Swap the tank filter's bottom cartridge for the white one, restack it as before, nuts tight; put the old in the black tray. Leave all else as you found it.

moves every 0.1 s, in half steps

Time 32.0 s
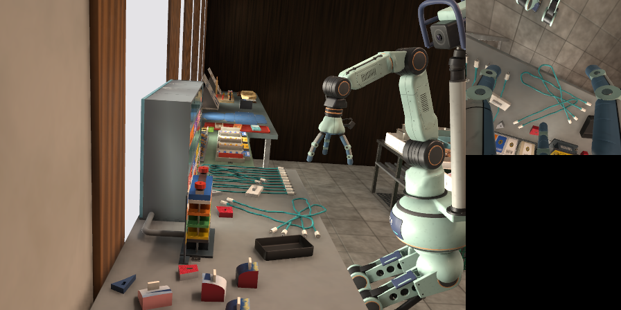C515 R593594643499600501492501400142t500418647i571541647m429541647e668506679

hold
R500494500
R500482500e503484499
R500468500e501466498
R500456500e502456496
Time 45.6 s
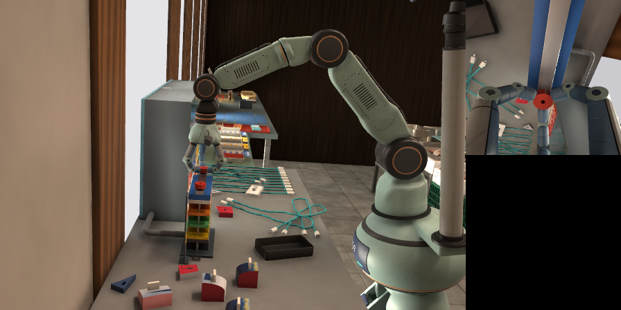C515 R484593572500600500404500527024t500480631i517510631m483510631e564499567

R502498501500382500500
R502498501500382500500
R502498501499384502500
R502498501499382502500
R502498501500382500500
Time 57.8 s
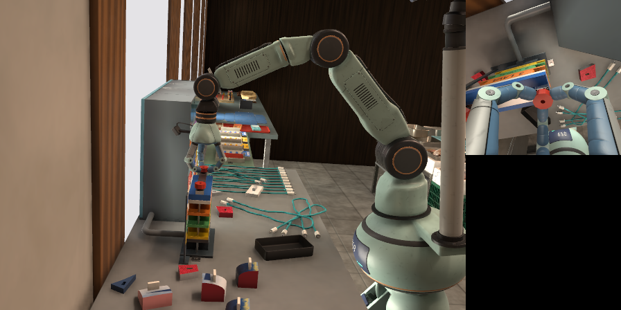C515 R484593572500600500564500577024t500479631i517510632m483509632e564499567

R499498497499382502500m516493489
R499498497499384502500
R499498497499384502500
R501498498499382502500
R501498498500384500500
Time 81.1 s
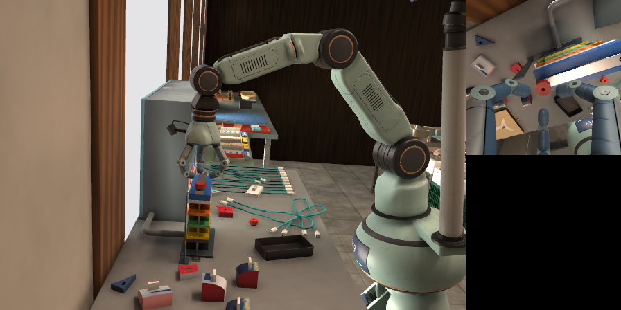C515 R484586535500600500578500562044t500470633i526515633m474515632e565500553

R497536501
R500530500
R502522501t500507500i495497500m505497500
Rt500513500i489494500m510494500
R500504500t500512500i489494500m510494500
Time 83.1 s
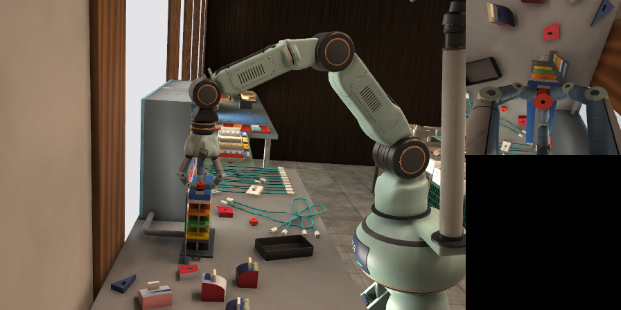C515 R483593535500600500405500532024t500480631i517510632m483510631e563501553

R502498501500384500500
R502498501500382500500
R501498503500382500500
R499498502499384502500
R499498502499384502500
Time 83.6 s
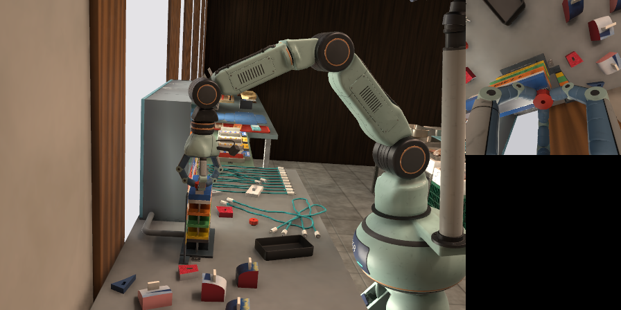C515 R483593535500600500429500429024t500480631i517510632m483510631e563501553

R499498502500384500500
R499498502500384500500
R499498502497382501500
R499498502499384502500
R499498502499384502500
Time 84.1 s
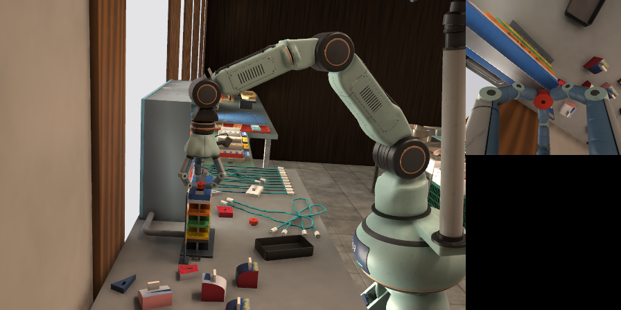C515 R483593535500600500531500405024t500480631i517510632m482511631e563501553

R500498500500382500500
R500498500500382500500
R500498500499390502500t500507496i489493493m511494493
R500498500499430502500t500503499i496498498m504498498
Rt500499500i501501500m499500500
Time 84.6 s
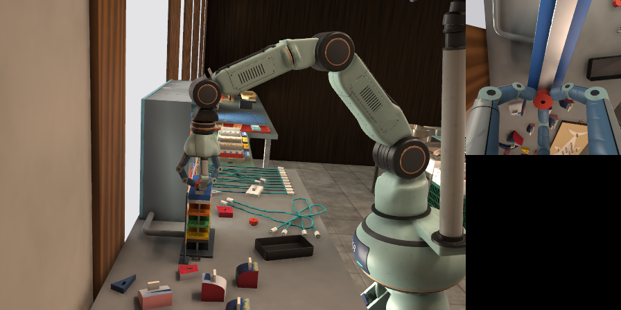C515 R483593535500600500596500471024t500480632i517510632m482511632e563501553

Rt500497500i503502500m497502500
Rt500495500i504502500m496502500
Rt500490501i509505500m492505500
Rt500493500i507504500m494503500
Rt500496500i505502500
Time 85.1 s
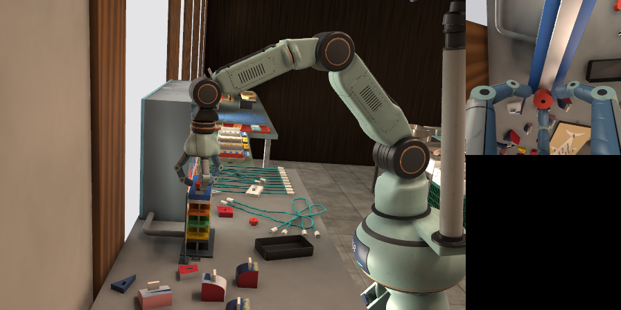C515 R483593535500600500596500472042t500471632i524515632m475515632e563501553

Rt500499500m499500500
hold
Rm500500501
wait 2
R500500500501548498500
R500500500501598498500
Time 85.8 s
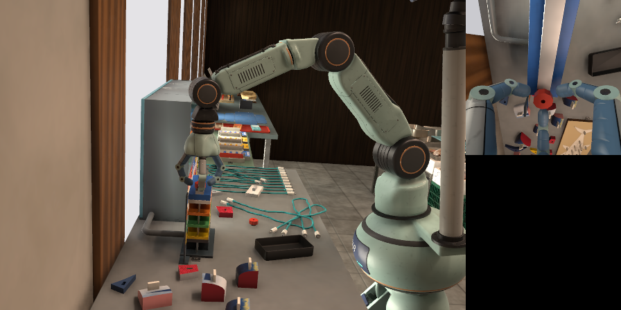C515 R483593535500600500586500449044t500470632i526515632m474515633e563501553

R500500500500616500500
R500500500500616500500
R500500500501618498500
R500500500501616498500
R500500500500616500500
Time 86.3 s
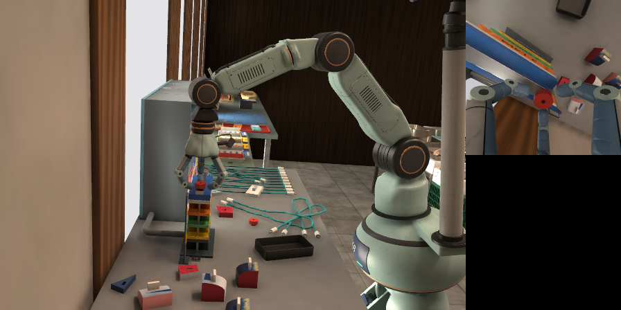C515 R483593535500600500493500400044t500470632i526515632m474515633e563501553

R500500500500618500500
R500500500501616498500
R500500500501616498500
R500500500500616500500
R500500500500618500500
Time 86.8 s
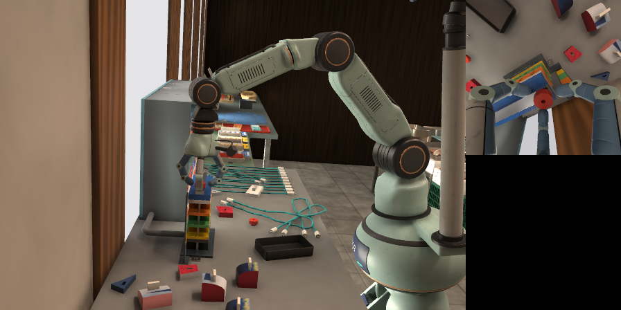C515 R483593535500600500407500462044t500470632i526515632m474515633e563501553

R500500500500618500500
R500500500501616498500
R500500500501616498500
R500500500500616500500
R500500500500618500500
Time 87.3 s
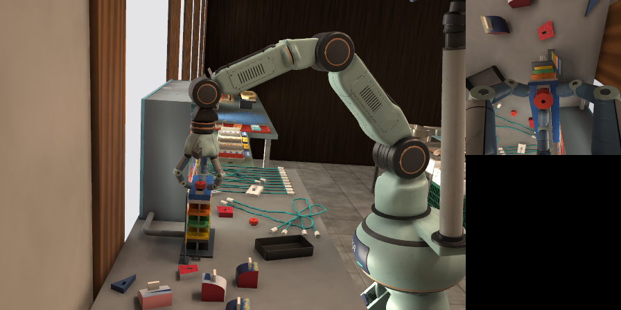C515 R483593535500600500425500566044t500470632i526515632m474515633e563501553

R500500500500616500500
R500500500501616498500
R500500500501616498500
R500500500500616500500
R500500500500616500500
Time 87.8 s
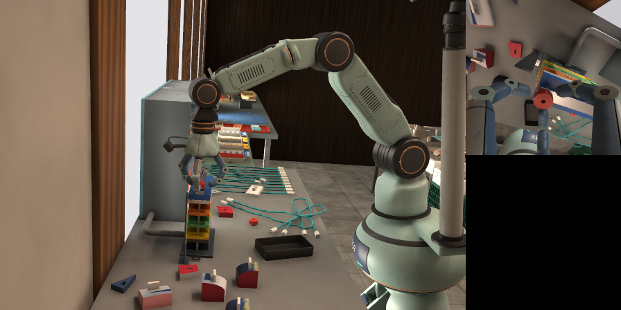C515 R483593535500600500526500597044t500470632i526515632m474515633e563501553

R500500500501618498500
R500500500501608498500t500504500i495497500m506497499
R500500500500566500500t500510500i490494500m511494499
R500500500500524500500t500513500i490494500m511494500
Rt500511500i491495500m506497500
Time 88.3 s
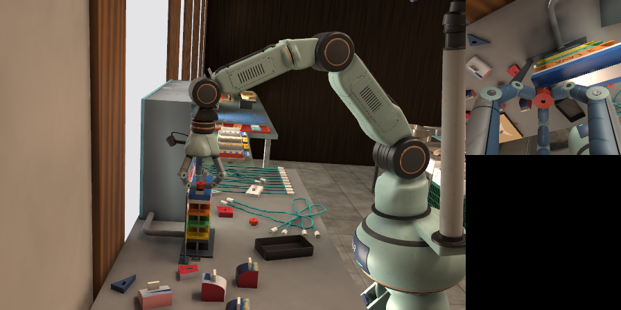C515 R483593535500600499578500563025t500479633i518510633m482510633e563501553

Rt500501500i499500500m500500499
Rt500500497i494496495m506496495
Rt500504494i488493490m512492491
Rm512493492
R498498499502492501500t500505497i490494494m510495494
R498498499500452500500t500506497i489494493m511494493
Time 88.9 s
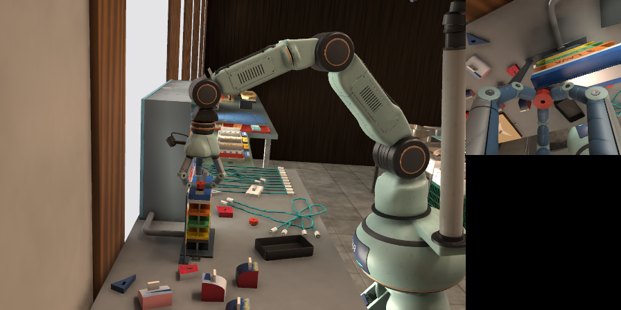C515 R483593535500600500576500564024t500479631i517510632m483509631e563501553

R498498499499406502500t500507496i487493492m513494492
R498498499499386502500t500508495i486491490m514493490
R499498497499382502500
R499498497500382500500
R499498497500382500500m514493491
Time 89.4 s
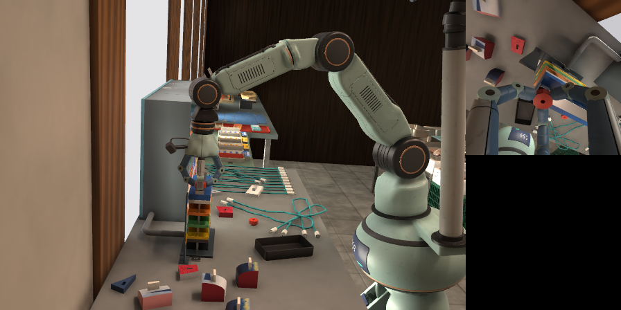C515 R483593535500600500487500599024t500479631i517510632m483509631e563501553

R501498498499382502500
R501498498497382501500
R501498498498382499500
R501498498500382500500
R501498498499382502500
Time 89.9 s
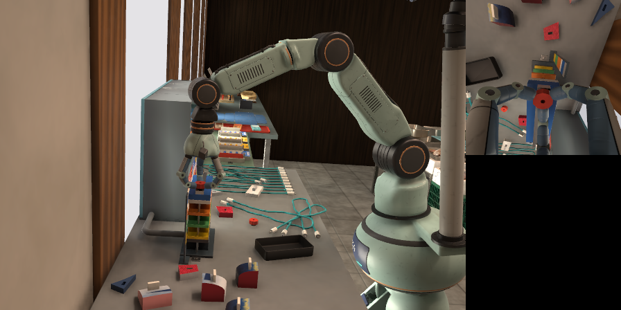C515 R483593535500600500405500532024t500479631i517510632m483509631e563501553

R501498498499384502500
R501498498500382500500
R503498499500382500500
R503498499500384500500
R502498501499384502500
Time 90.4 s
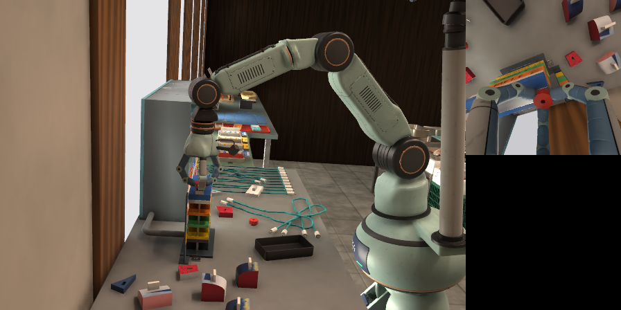C515 R483593535500600500429500430024t500479631i517510632m483509631e563501553

R502498501499382502500
R502498501500384500500
R502498501500382500500
R502498501500382500500
R500498500499382502500
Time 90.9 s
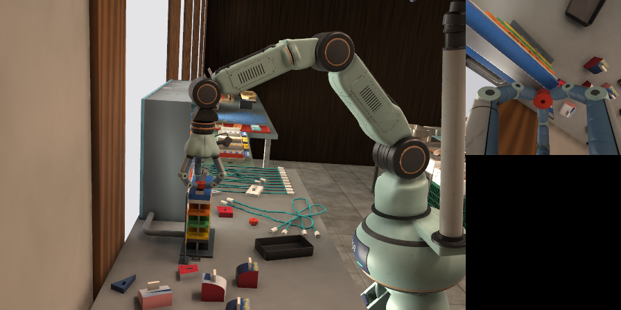C515 R483593535500600500532500405024t500479631i517510632m483509631e563501553

R500498500499384502500
R499498502500384500500
R499498502500392500500t500506497i489493492m511495493
R500498500500432500500t500502499i496497498m504498498
R500498500500474500500t500499500i501500500m499500500
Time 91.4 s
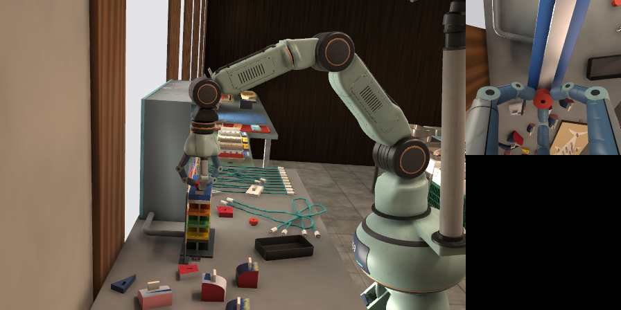C515 R483593535500600500596500470024t500479631i517510632m483509631e563501553

Rt500497500i503502500m497501500
Rt500495500i504502500m496503500
Rt500491501i508505500m491506500
Rt500494501m493505501
Ri504503500
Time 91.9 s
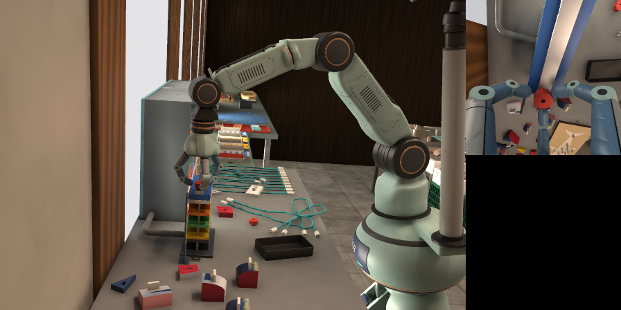C515 R483593535500600500596500473041t500470632i525514632m475514632e563501553

hold
hold
R500500500500550500500
R500500500500600500500
R500500500500616500500
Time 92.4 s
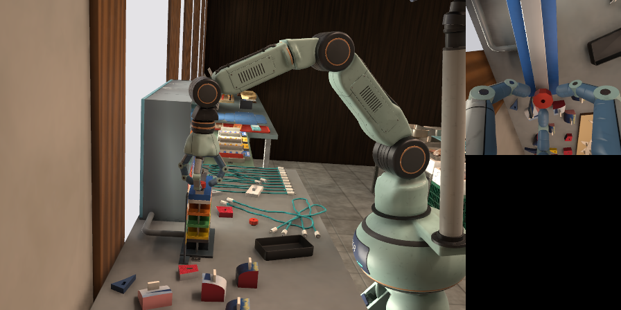C515 R483593535500600500573500432044t500470632i526515632m474515633e563501553

R500500500500616500500
R500500500501616498500
R500500500501616498500
R500500500500618500500
R500500500500618500500
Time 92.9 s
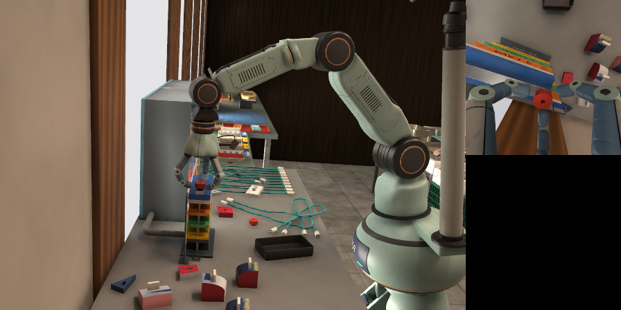C515 R483593535500600500471500404044t500470632i526515632m474515633e563501553

R500500500501618498500
R499500502501616498500
R500500500500616500500
R500500500500618500500
R500500500500618500500
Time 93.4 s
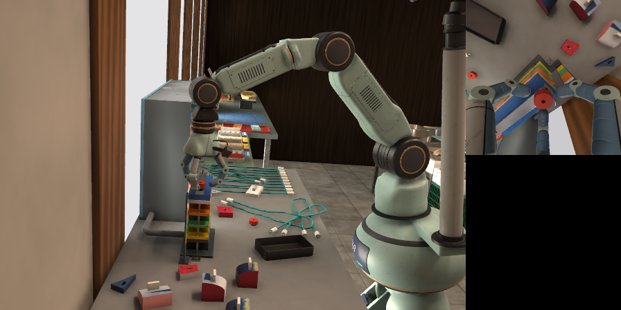C515 R483593535500600500401500484044t500470632i526515632m474515633e563501553

R500500500501616498500
R500500500501614498500
R500500500500616500500
R500500500500616500500
R500500500500616500500
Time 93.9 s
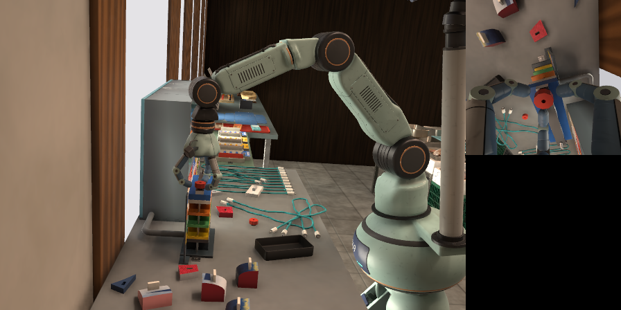C515 R483593535500600500441500581044t500470632i526515632m474515633e563501553

R500500500500618500500
R500500500501616498500
R500500500501616498500
R500500500500616500500
R500500500500618500500
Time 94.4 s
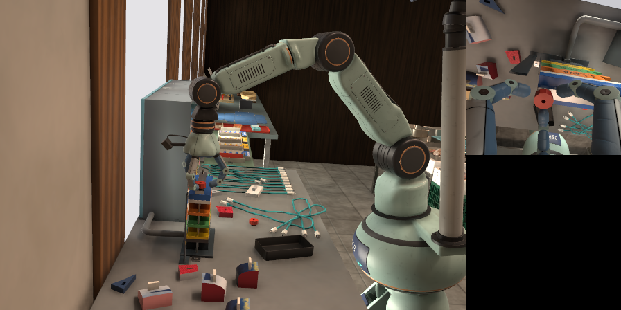C515 R483593535500600500546500589044t500470632i526515632m474515633e563501553

R500500500501608498500t500504500i495497500m505497500
R500500500501566498500t500510500i490494500m510494500
R500500500500524500500t500513500i490494500m510494500
Rt500511500i491495500
Rt500499499i498498498m503498498
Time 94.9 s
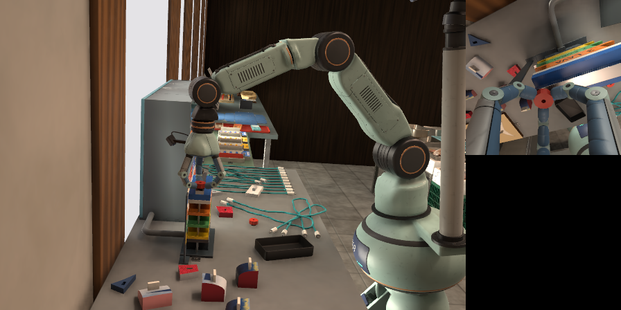C515 R483592535500600500578500563025t500480634i518511634m481511634e563501553

Rt500502496i492495493m509495493
Rt500506493i488493489m513493489
Rt500507495i489494491m512494491
R498498499500492500500t500509496i487493492m513493492
R498498499500450500500
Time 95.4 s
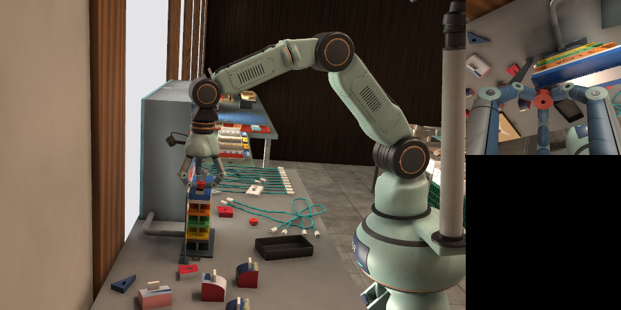C515 R483593535500600500573500569024t500480631i517510631m483510632e563501553

R500498500499406502500t500509496i487492492m514492492
R500498500499388502500t500510495i485491490m516491490
R500498500500386500500
R501498498500384500500
R501498498499382502500m516491489
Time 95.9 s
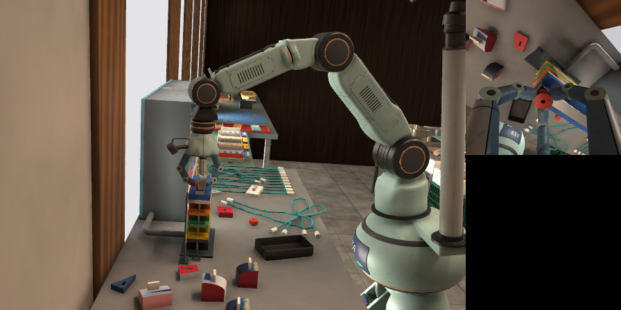C515 R483593535500600500476500597024t500480632i516510632m482510632e563501553

R500500500499384502500
R500500500499382502500
R500500500500384500500
R500500500500384500500
R501500498499382502500
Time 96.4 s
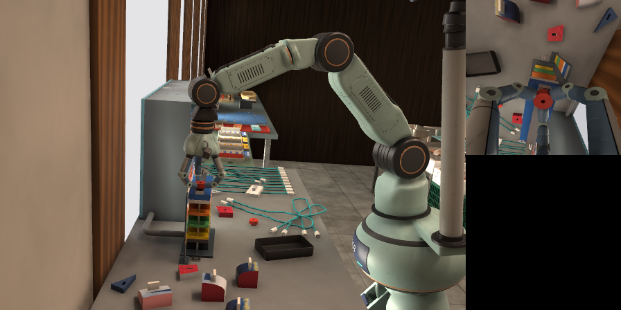C515 R483593535500600500402500522024t500480632i516510632m482510632e563502553

R500500500499384502500
R500500500499382502500
R500500500500382500500
R500500500500382500500
R500500500497384501500
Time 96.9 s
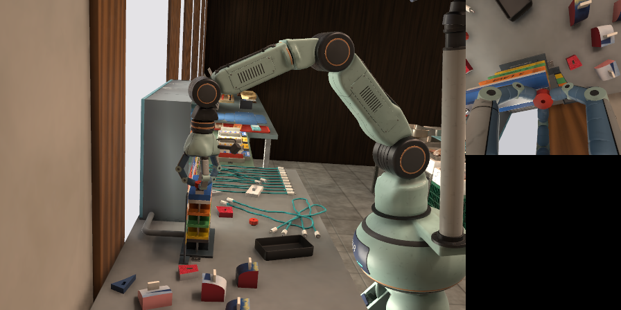C515 R483593535500600500437500422024t500480632i516510632m482510632e563501553

R500500500497384501500
R500500500499382502500
R500500500499382502500
R500500500500384500500
R500500500500382500500
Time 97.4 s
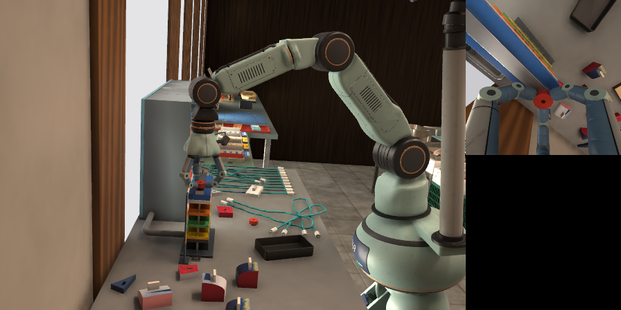C515 R483592535500600500542500409024t500480632i516510632m482510632e563501553

R500500500499382502500
R500500500499384502500
R500500500500390500500t500508495i489492492m512493492
R500500500500432500500t500503499i496497498m505498498
Rt500499500i501500500m499500500
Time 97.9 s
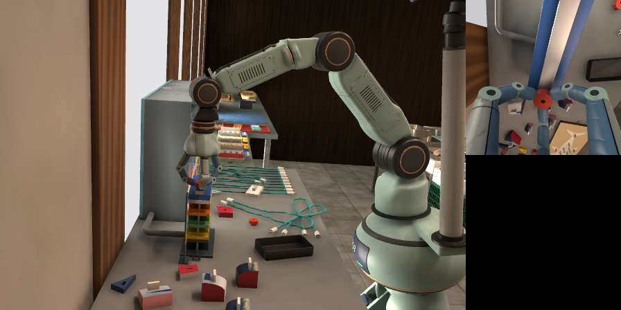C515 R483592535500600500596500472024t500479632i517510632m482510633e563501553

Rt500497500i503502500m497502500
Rt500495500i504503500m496502500
Rt500490502i509505500m492505500
Rt500493500m494504500
Rt500496500i505502500
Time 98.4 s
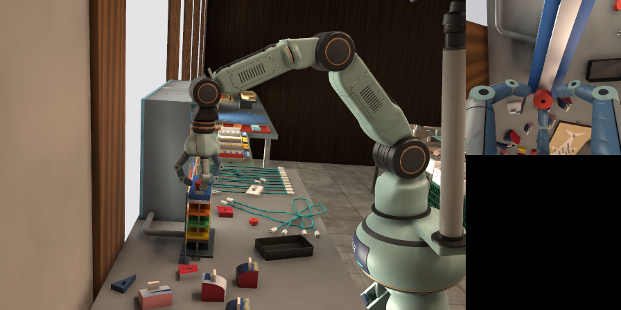C515 R483592535500600500596500472043t500470633i525515633m474514633e563501553

hold
hold
R500500500500548500500
R500500500501598498500
R500500500501616498500
R500500500500616500500
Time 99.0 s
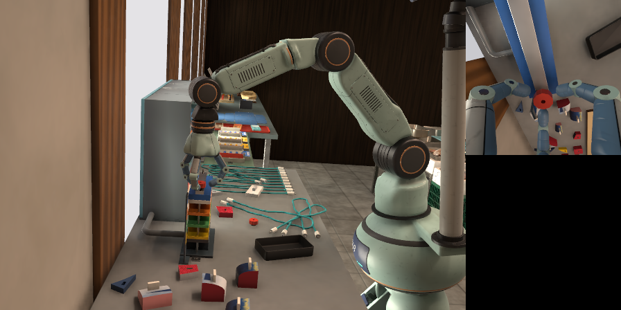C515 R483592535500600500565500424044t500470632i526515633m474515633e563501553

R500500500500616500500
R500500500501618498500
R500500500501618498500
R500500500500616500500
R500500500500616500500
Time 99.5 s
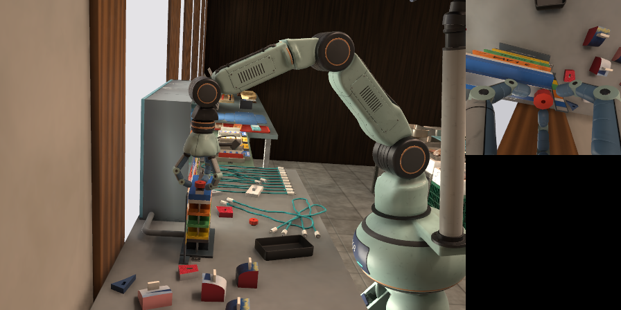C515 R483592535500600500461500408044t500470632i526515633m474515633e563501553

R500500500500618500500
R500500500501616498500
R500500500501616498500
R500500500500616500500
R500500500500616500500
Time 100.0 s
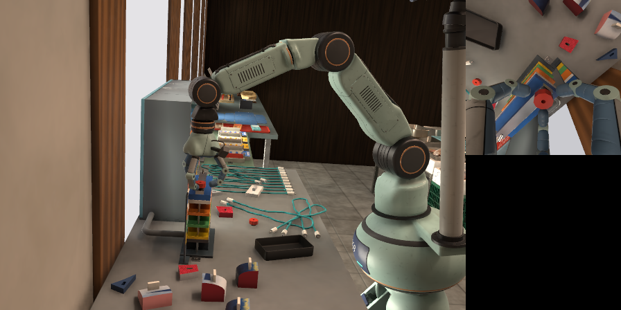C515 R483592535500600500400500494044t500470632i526515633m474515633e563501553

R500500500500616500500
R500500500500618500500
R500500500500616500500
R500500500501616498500
R500500500501616498500
